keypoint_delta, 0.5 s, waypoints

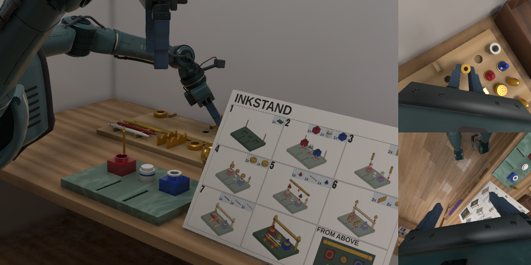R -60 211 1020, 0 100 0, -17 0 98, 110. L 69 550 1762, 52 85 6, 11 0 -99, 18. Base. Camera 613, 1 32 95, 100 -3 0

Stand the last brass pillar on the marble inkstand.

L493414496497499512503499476
